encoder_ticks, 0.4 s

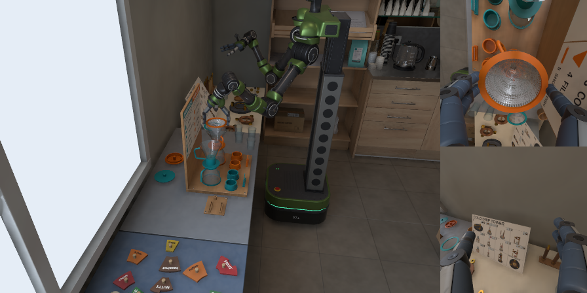R joints 23 22 127 82 -103 71, 597 -218 397, 85 40 -34, 42 -91 0, 126, tips 0 -75 146, 12 74 147, -12 74 147. L joints 47 40 95 26 -102 152, 526 619 267, 1 0 -100, 100 9 1, 106, tips 0 62 146, 12 -61 147, -12 -61 147. Torso joints 573. Base. Camera 258 2173 1075, 13 -84 -52, -99 -15 -1
2311,2297,3494,2979,879,2857,126,0,-75,146,12,74,147,-12,74,147,2577,2508,3129,2345,892,3776,106,0,62,146,12,-61,147,-12,-61,147,573,0,0,2048

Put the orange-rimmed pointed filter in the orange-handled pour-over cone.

2311,2297,3494,2980,879,2857,126,0,-75,146,12,74,147,-12,74,147,2577,2494,3126,2343,908,3768,91,0,52,148,12,-53,149,-12,-53,148,573,0,0,2048
